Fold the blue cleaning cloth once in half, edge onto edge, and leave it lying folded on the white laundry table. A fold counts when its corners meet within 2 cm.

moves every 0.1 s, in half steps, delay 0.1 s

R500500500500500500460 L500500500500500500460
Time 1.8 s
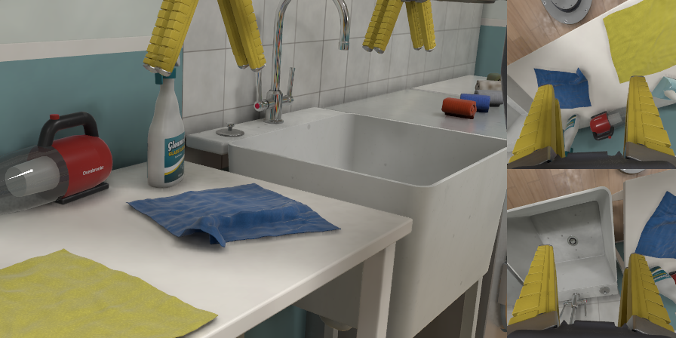C515 R572532597500600500419500442110e646484554 L486530479500600500419500442110e430484414

R492504494500494500460 L502506504500496500460
R481514485500486500460 L506516512500488500460
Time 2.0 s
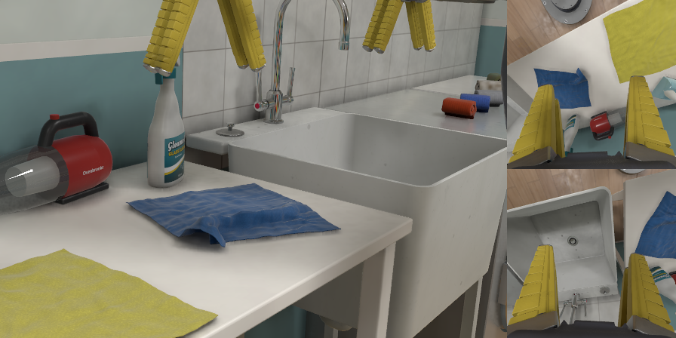C515 R572532597500600500419500441110e646484554 L486530479500600500419500441110e430484414

R465524473500476500500 L509528522500480500460
R453534464500468500460 L513540530500472500460
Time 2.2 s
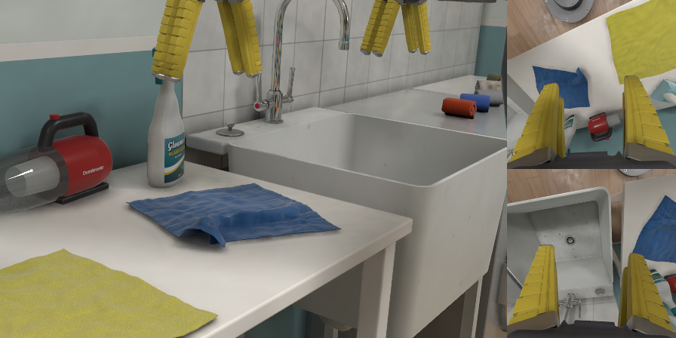C515 R569534594500600500423500436104e645485554 L487532481500600500422500437093e431485415

R440544452500458500460 L517552537500464500460
R426554441500448500460 L520564545500456500460
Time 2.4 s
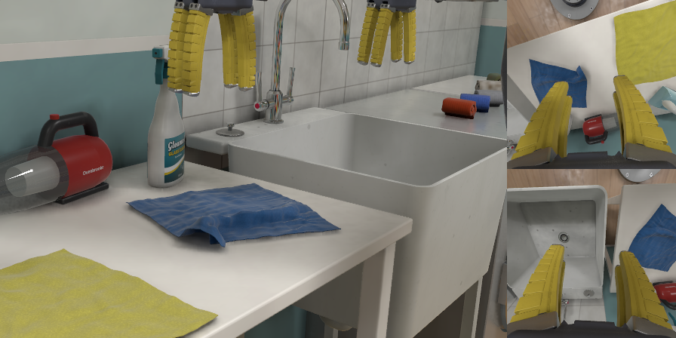C515 R564538590500600500432500426080e642488554 L488537484500600500430500428066e431488419

R420564437500442500471 L520572549500450500460
R418566437500440500500 L520574549502450500469
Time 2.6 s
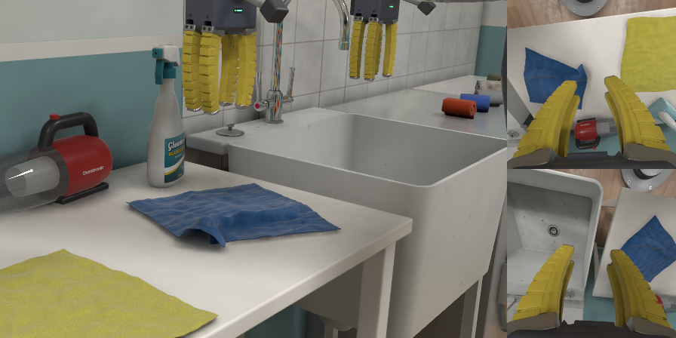C515 R555544583500600500449500414052e637492554 L490545490500600499444499417039e433493424

R420566437500440500500 L520574547502450500500
R420568437500440502500e435568476 L520576545502450500500
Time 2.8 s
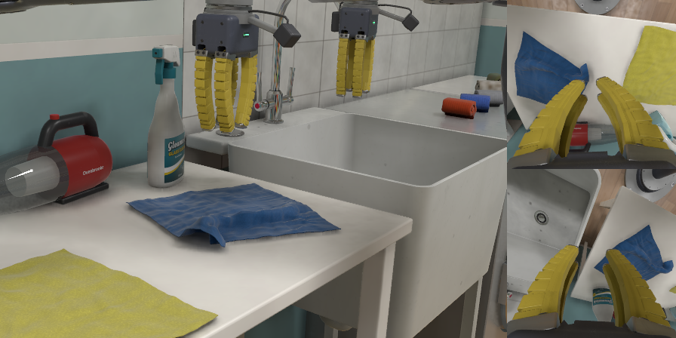C515 R546551576501600500470500405045e630498552 L493553495500600500461500408016e435499429

R422570439500440502500e435572472 L519578543502450500500
R426574439500440500500 L519578541502448500500
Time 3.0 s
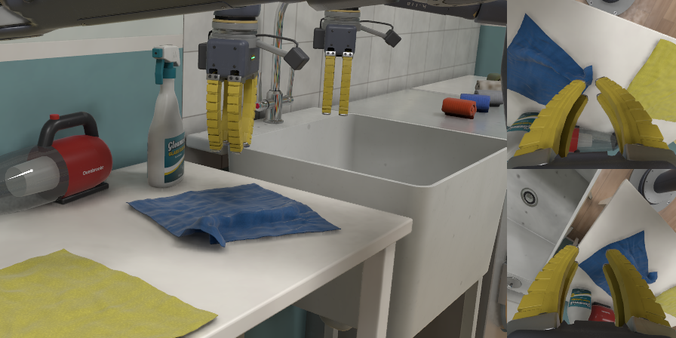C515 R538559570500600500493500400045e623505550 L495561500500600499479500402016e437505434

R428580441500442500500 L515580535500448500500e529572523
R432586446500442502500 L513584532500450502500e531574517
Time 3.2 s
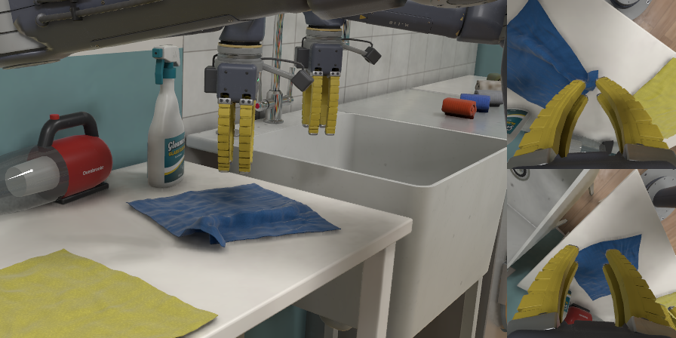C515 R530567563501600500515500401045e615513546 L497570504500600499498499400016e440512437

R443582456502446502500 L511578524502454502500
R459576467502454500500 L509566516502462500500
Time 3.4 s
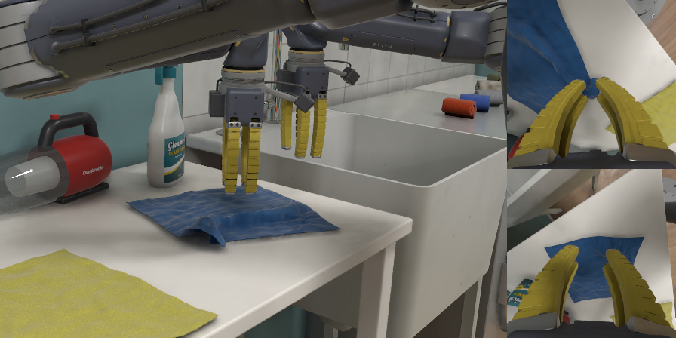C515 R523576557500600499536499407045e608520541 L498579507500600499517499401016e444520440

R475564479500464500500 L504552510502470500500
R486550492500474502500 L502540506502478500500
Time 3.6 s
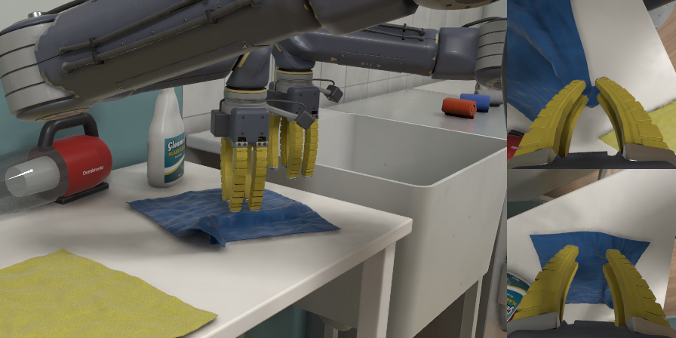C515 R519584554501600500551499414045e603526537 L499585509500600499530499405016e446526440

R494530498502484502500 L500524502502486500500e502510496
hold
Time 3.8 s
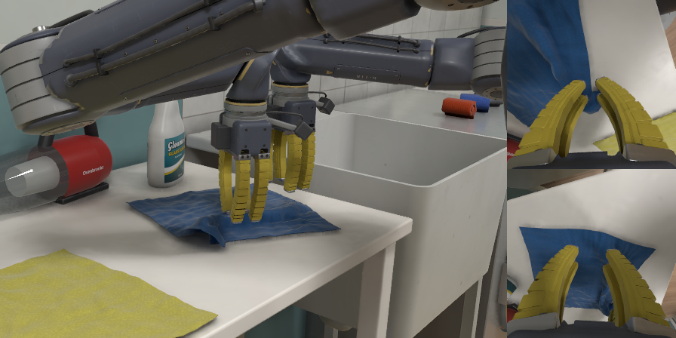C515 R518589553500600500558499418045e601529534 L499589509500600500537499407016e448530440

hold
R502500502
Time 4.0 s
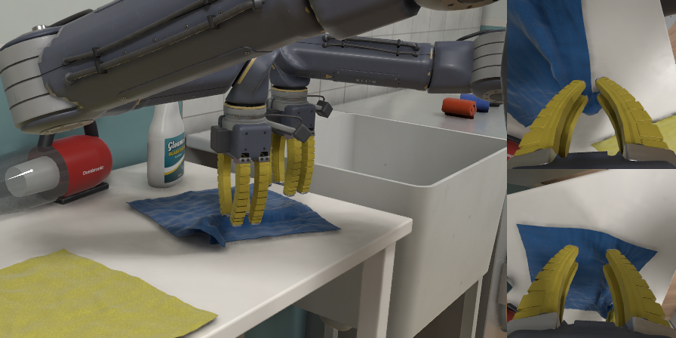C515 R517590553500600500559500419045e601530534 L499590509500600500538500408016e448529440

hold
hold
L500520502
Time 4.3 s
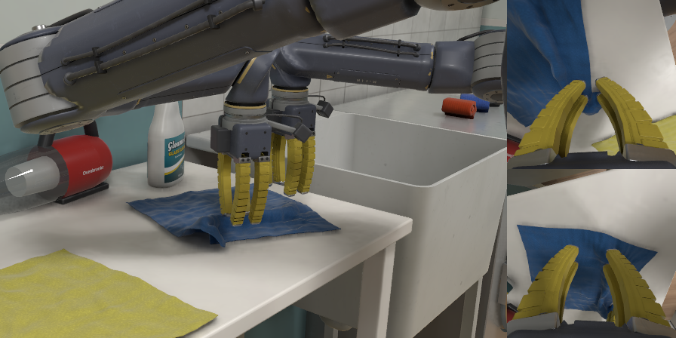C515 R518590553500600500559500419045e602530534 L499590509500600500538500408016e447529440

L498540506
L498542504
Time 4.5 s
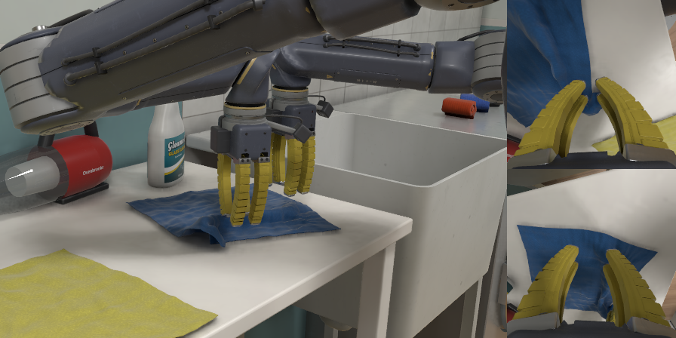C515 R518590553500600500559500419045e602530534 L499591510500600500538500408016e448530440

L498534502
L500524500
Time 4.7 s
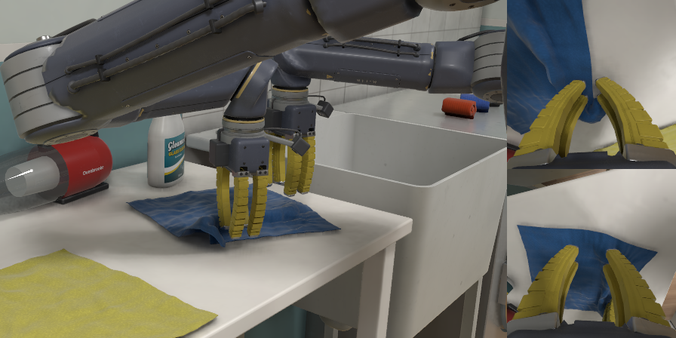C515 R518590553500600500559500419045e602530534 L498596510500600500538500408016e449532439

L500518500
L500510500
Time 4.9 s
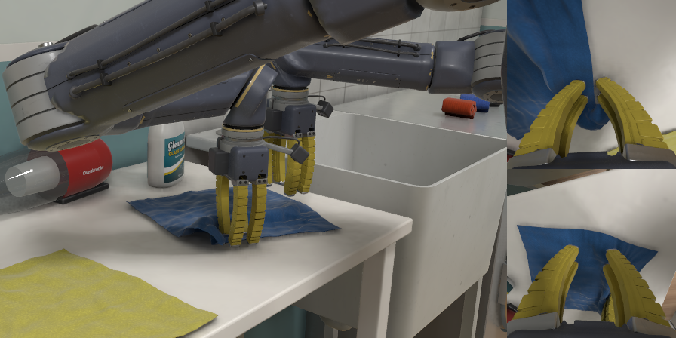C515 R518590553500600500559500419045e602530534 L498599510500600500538500408016e449534439

hold
R500500500
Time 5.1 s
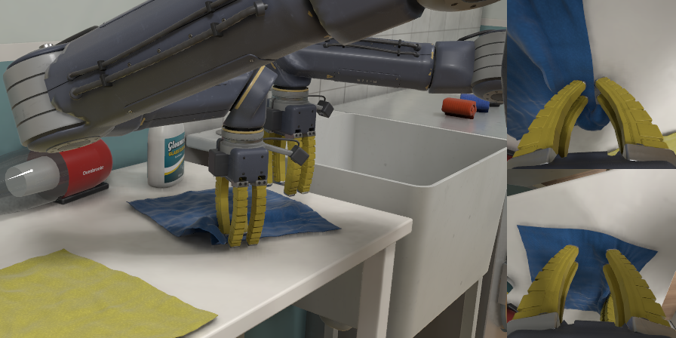C515 R518590553500600500559500419045e602530534 L498599510500600500538500408015e449534439

hold
L502508498
L510506494498496500500
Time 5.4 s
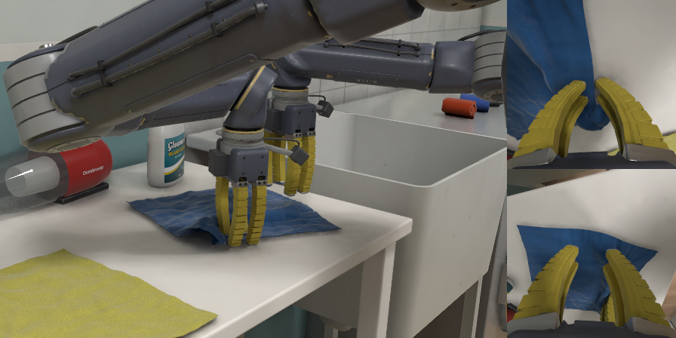C515 R518590553500600500559500419045e602530534 L498599510500600501538501408015e449534439

L518506487498490500500
L531506481500484500500e502500504
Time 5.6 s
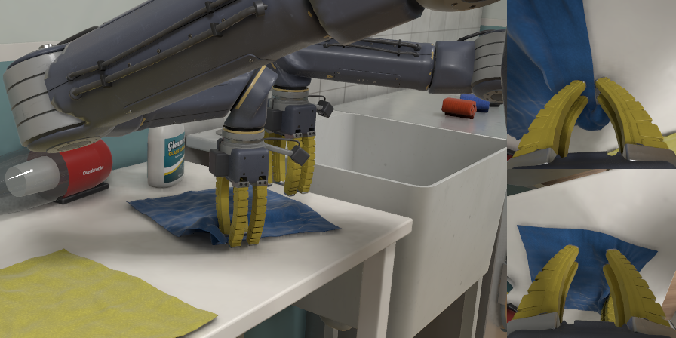C515 R518590553500600500559500419045e602530534 L499599510500600500539500408015e450534439

L539506475500480500500e504500506
L543506475498480500500e506502510
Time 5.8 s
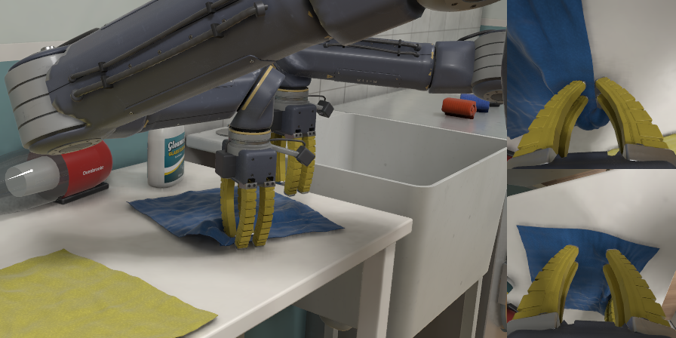C515 R518590553500600500559500419045e602530534 L502599508500600501544501410015e450534439

L543506477498480498500e508502512
L537506483498482498500e508504510
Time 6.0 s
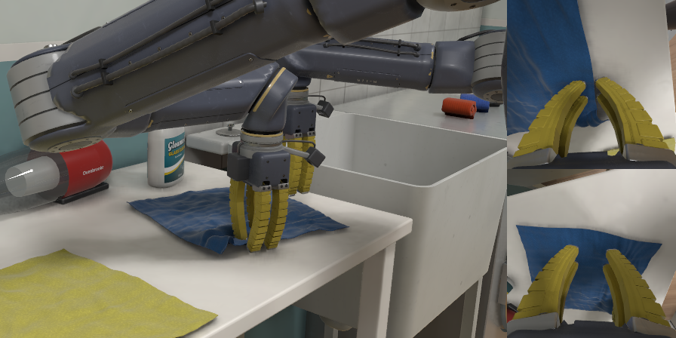C515 R518590553500600500559500419045e602530534 L506599506499600501551501414015e450534440

L526504487498488498505
L512492492498494500500
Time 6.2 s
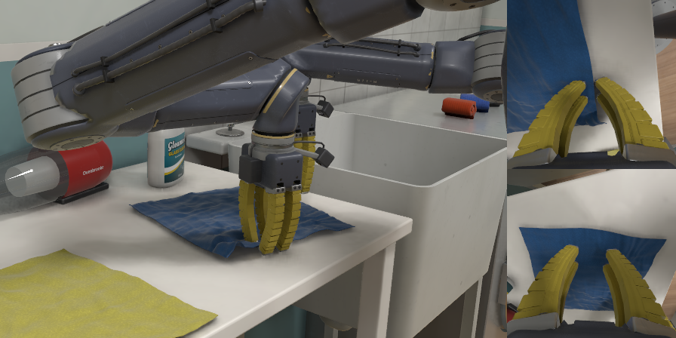C515 R518590553500600500559500419045e602530534 L510599504500600501557501418015e451534441

L498480500498498500528
L482466511
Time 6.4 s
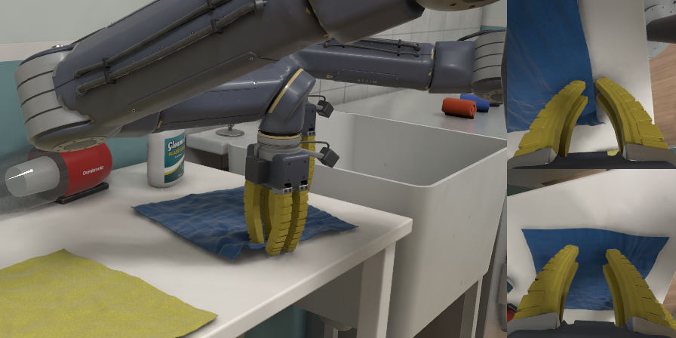C515 R518590553500600500559500419045e602530534 L511598503500600500559501419016e451534442

L465458521
L445462532
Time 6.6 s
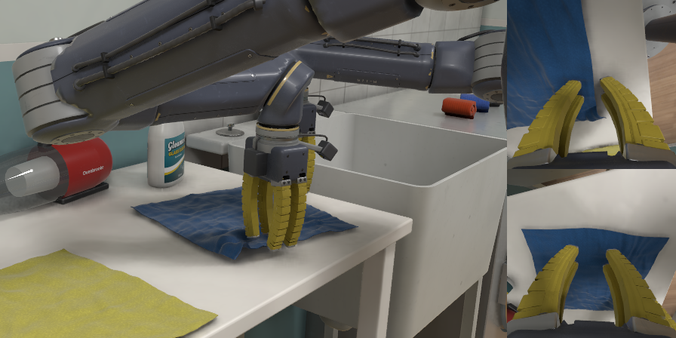C515 R518590553500600500559500419045e602530534 L510595504500600500559500419037e450532442

L429470542
L420480545
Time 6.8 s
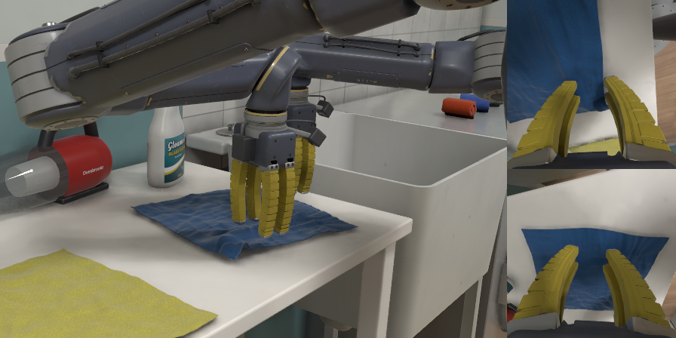C515 R518590553500600500559500419045e602530534 L504591508500600500559500419045e448528442

L420488547
L418496547
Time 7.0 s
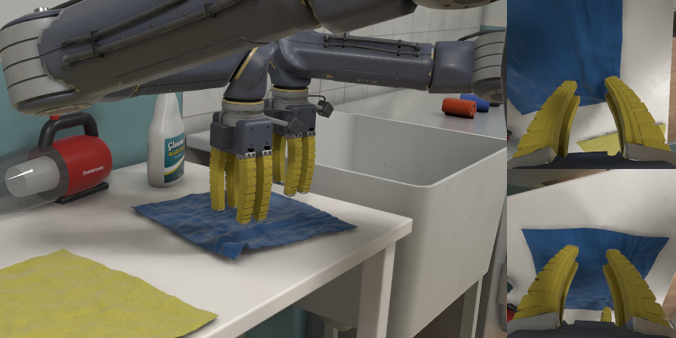C515 R518590553500600500559500419045e602530534 L496588513500600500559500419045e446524442

L422502545e500494504
L439510536
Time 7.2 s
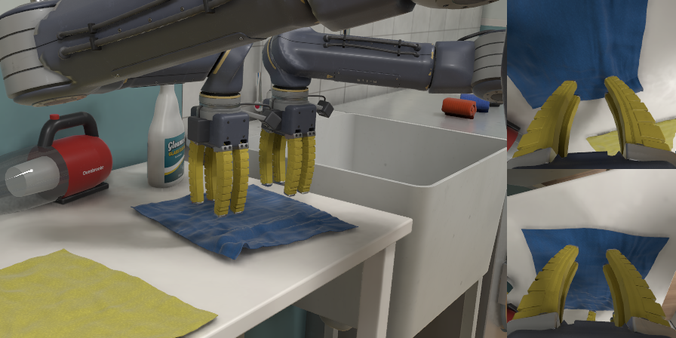C515 R518590553500600500559500419045e602530534 L487588518500600500559500419045e446522442

L457516525
L478512513
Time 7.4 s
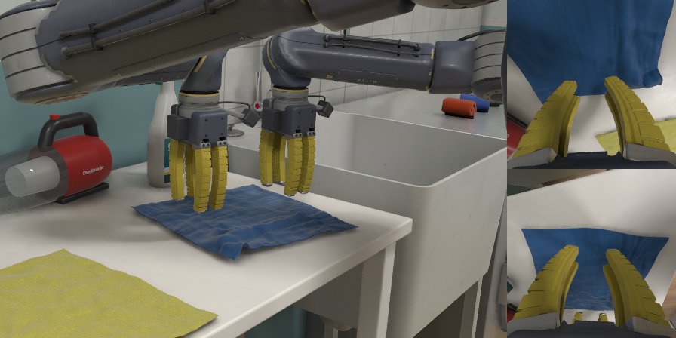C515 R518590553500600500559500419045e602530534 L480589522500600499559499419045e446522443

hold
hold
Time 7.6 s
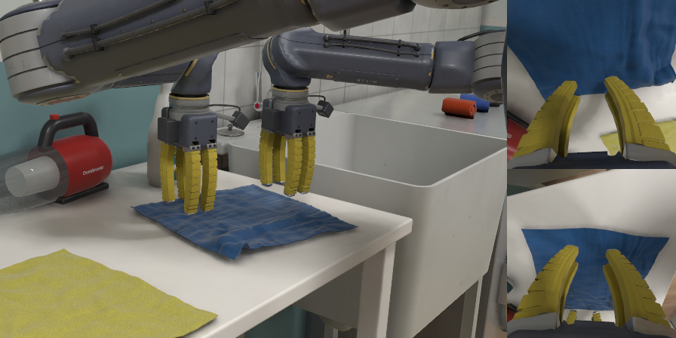C515 R518590553500600500559500419045e602530534 L477590524500600500559499419045e446522443

hold
R506518496500496500500 L514512486500496500500
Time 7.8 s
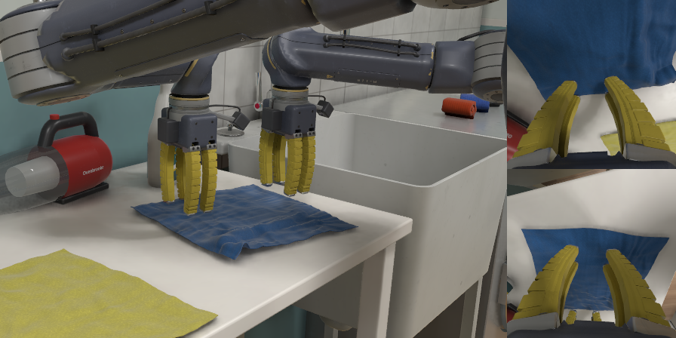C515 R518590553500600500559500419045e602530534 L477590524500600500559500419045e446522443

R512534492500492500500 L527526477500492500500
R512538492500492500500 L523534481500492500500
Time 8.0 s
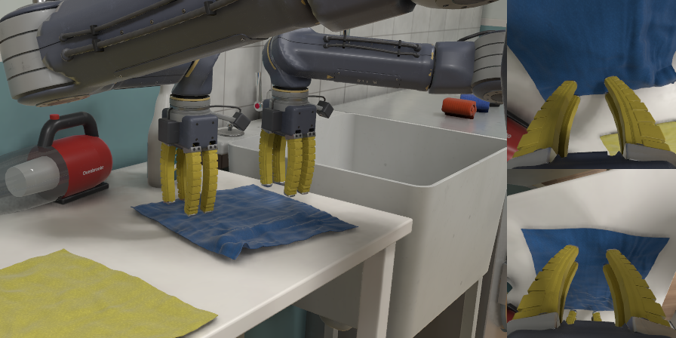C515 R518591553500600500560500420045e602531534 L478591523500600500560500420045e446523443

R504532496 L510534492500494500500
R500526500500496500500 L504530498500496500500
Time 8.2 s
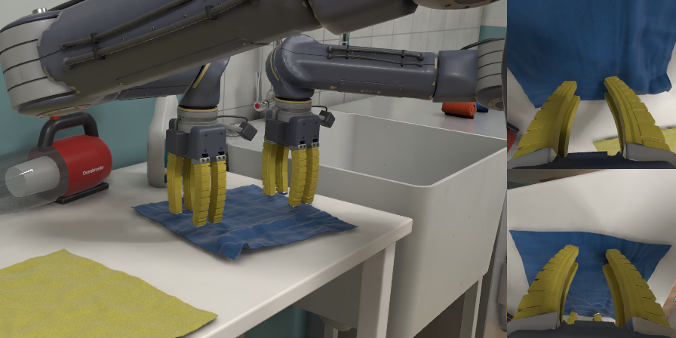C515 R519595552500600500562500422045e603534533 L480595520500600500562500422045e447526442

R500518498 L502520500
R500510500 L500510500500498500500
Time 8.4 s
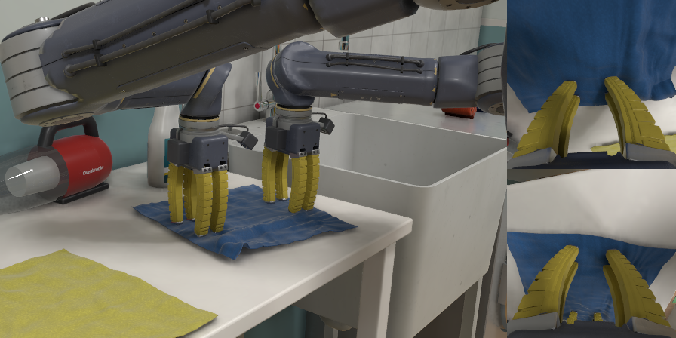C515 R519598552500600500563500423045e603535532 L481598520500600500563500423045e448528441

hold
hold
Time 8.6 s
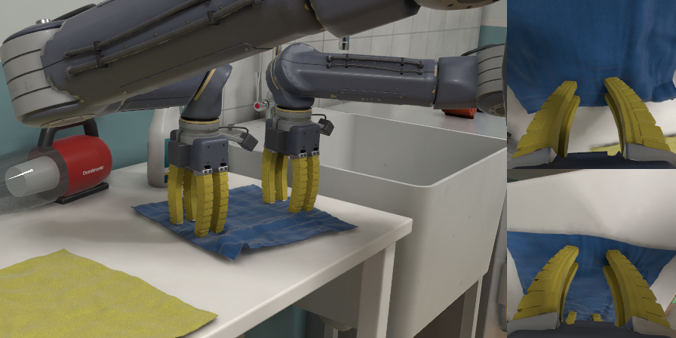C515 R519598552500600500564500423044e603535532 L481598520500600500564500423045e448528441

R500508500500500500490 L500508498500500500490
R500508500500500500490 L500508498500500500490
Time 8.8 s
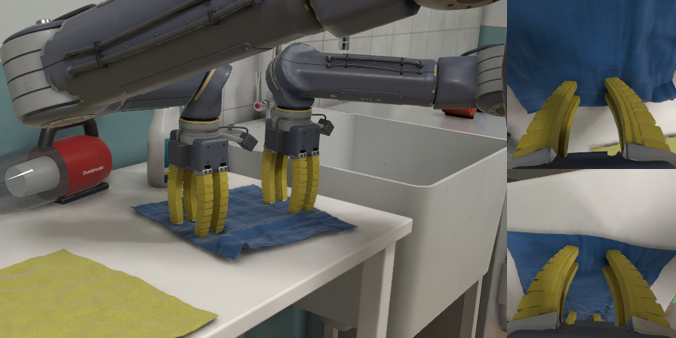C515 R519598552500600500564500423044e603535532 L481598520500600500564500423045e448528441

R500508500500500500490 L500508500500500500490
R500510500 L500510500
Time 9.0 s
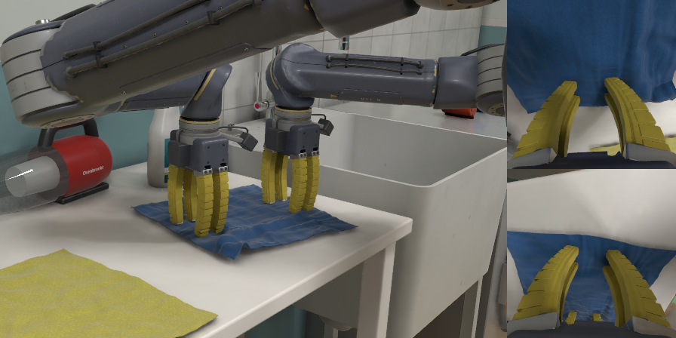C515 R519598552500600500564500423044e603535532 L481598520500600500564500423045e448528441

R500512500 L500512498
R502512498500500500490 L500512498500500500490
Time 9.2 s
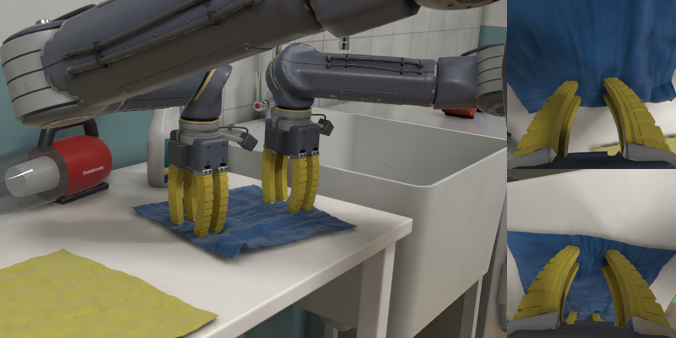C515 R519598552500600500564500423037e603535532 L481598520500600500564501423037e448528441

R502514498500500500490 L500514498498500500490
R502514500500500500490 L500514498498500500490
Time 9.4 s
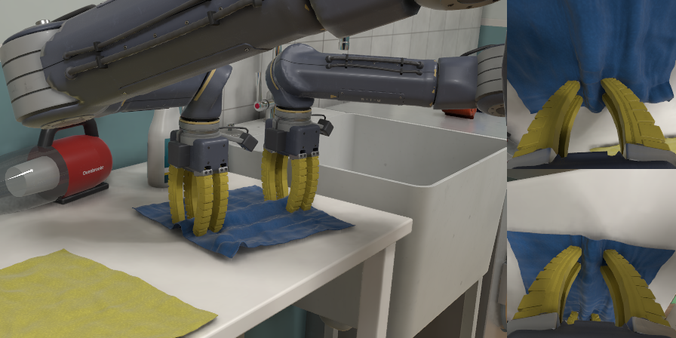C515 R519598552500600500564500423029e603536532 L481598520500600501564501423030e448528441

R502514500500500500490 L500514498500500500490
R502512500498500498490 L500512498500500500490
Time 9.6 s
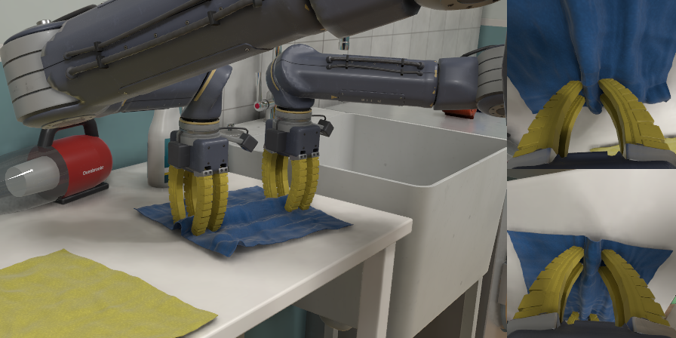C515 R519599552499600500564501423021e603536532 L481599520500600500564500423021e448528441

R502512500498500498490 L500512498498502500490
R502510500500502500493 L500510498498502500493
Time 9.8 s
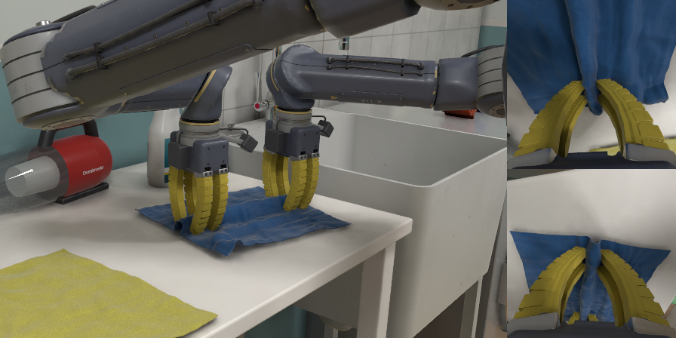C515 R519599552500600500564500423013e603536532 L481599520500600500564501424013e448528441

R502510500500502500494 L500510498500500500494
hold
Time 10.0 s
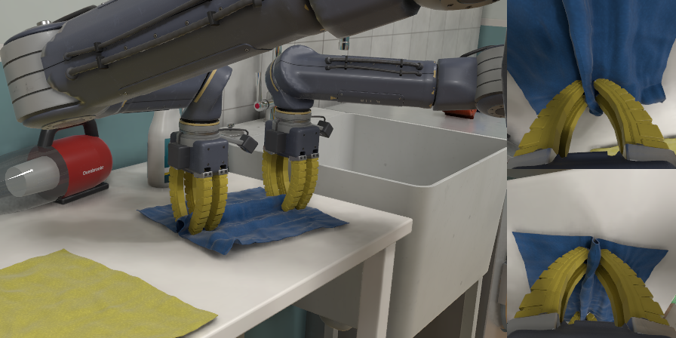C515 R519599552500600500564500423005e603536532 L481599520500600500564500423005e448528441

hold
R498486504504500502500 L496486504500500500500
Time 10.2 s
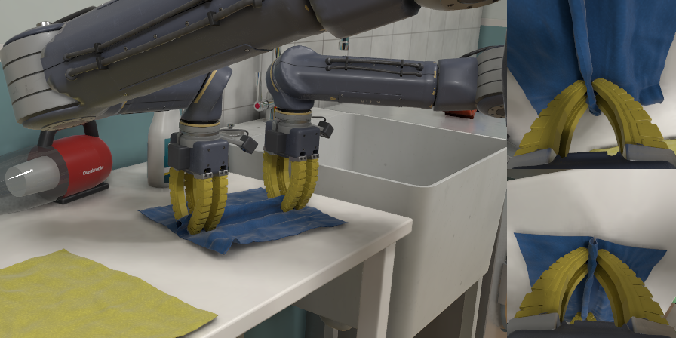C515 R519599552500600500564500423002e603536532 L481599520500600500564501423003e448529441

R494460510506500504500 L492460510502500502500
R485426518510500508500 L487426518506500504500
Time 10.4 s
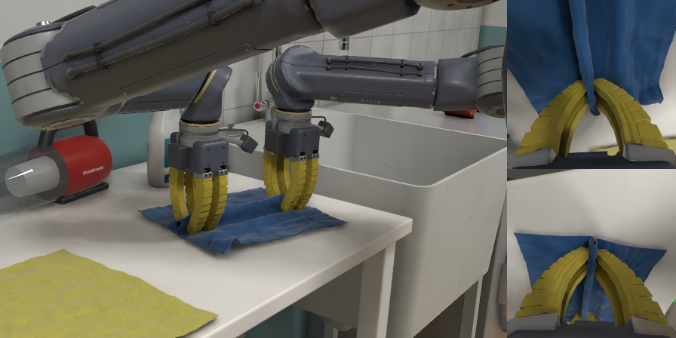C515 R519598552499600501564501423003e604536532 L481598520500600500564501423003e448528441

R481404521514500510500 L483404521506500506500
R479396525514500512500 L479398523506500506500
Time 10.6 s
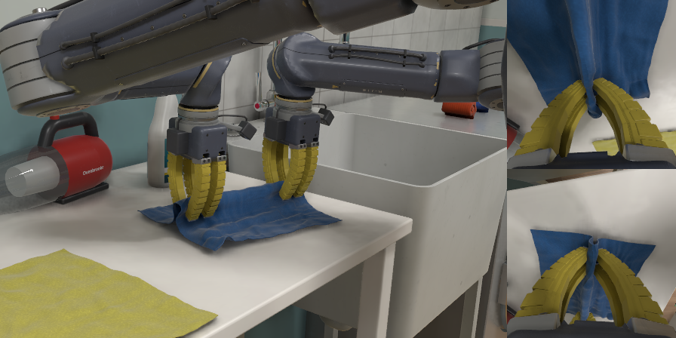C515 R518591554496600504564506423003e604532534 L479591522498600502564503423003e446524442

R481400525514500512500 L481400523506500504500e488448510
R483420519512500508500 L483418519506500504500e492460508
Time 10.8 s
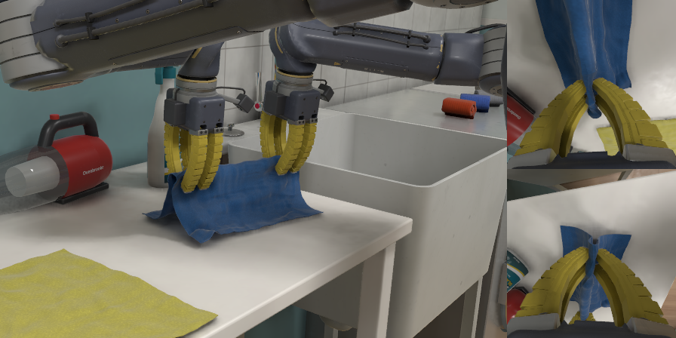C515 R516580557492599510563513424003e605527537 L477580525496600505564507423003e444517443

R488444514508500506500 L487442516504500504500
R492470510 L494472510
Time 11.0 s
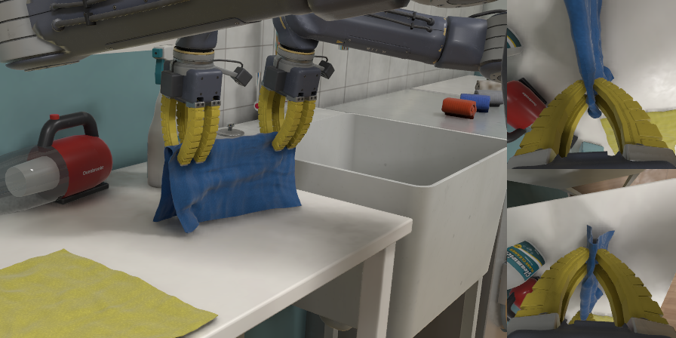C515 R514570559488598515563519425003e606522539 L475570527494600507564509424003e443512444

L498492502
R500500500
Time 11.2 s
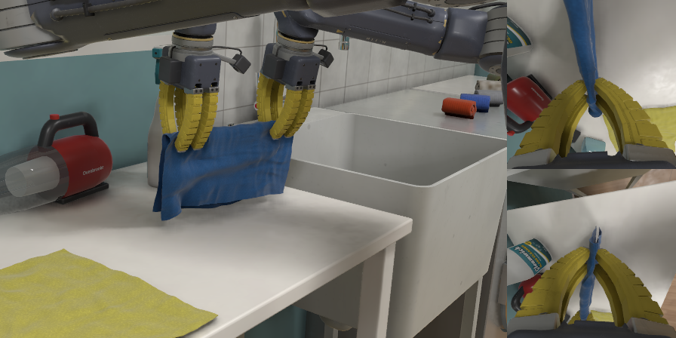C515 R513567560487598516563521425003e606520540 L475566528493599508564511424003e443510444

L500500500
hold
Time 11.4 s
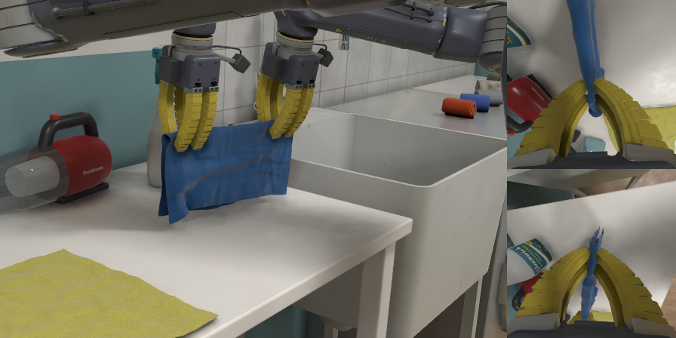C515 R513566560487598516563521425003e605520540 L474566528493599508564510424003e443510444

hold
hold
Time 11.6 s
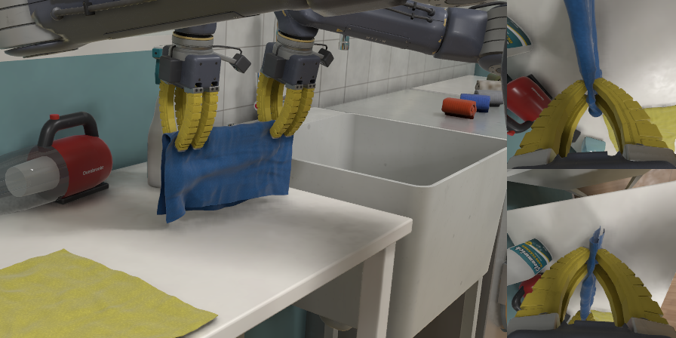C515 R513567560487598516563521425003e606520540 L475566528493599508564510424003e443510445

hold
hold
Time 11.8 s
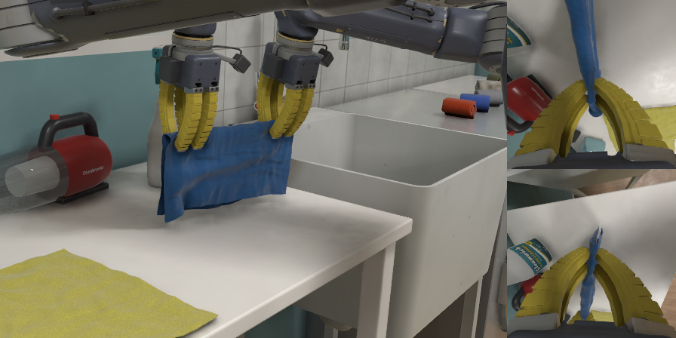C515 R513567560487598516563521425003e606520540 L474566528493599508564510424003e443510445

hold
hold
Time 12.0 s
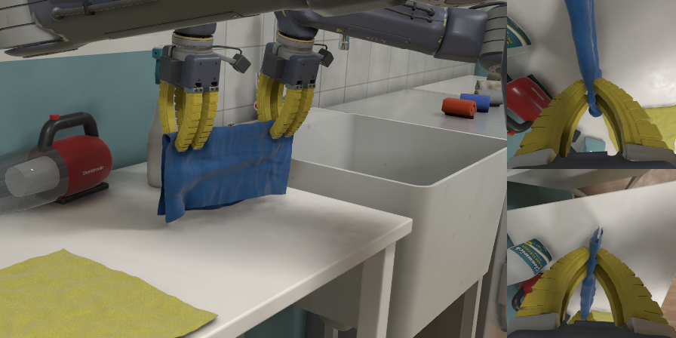C515 R513567560487598516563521425003e606520540 L474566528493599508564510424003e443510445

hold
hold
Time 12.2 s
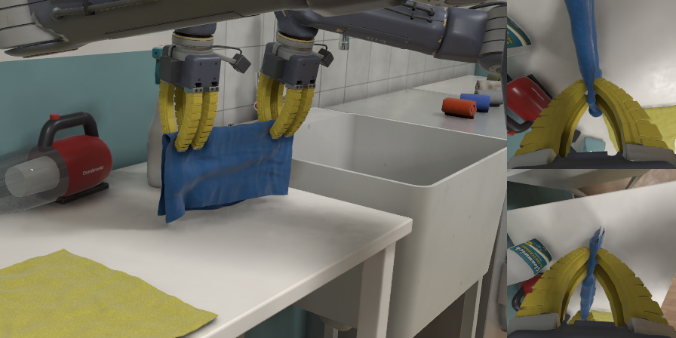C515 R513567560487598516563521425003e606520540 L474566528493599508564510424003e443510445

hold
hold
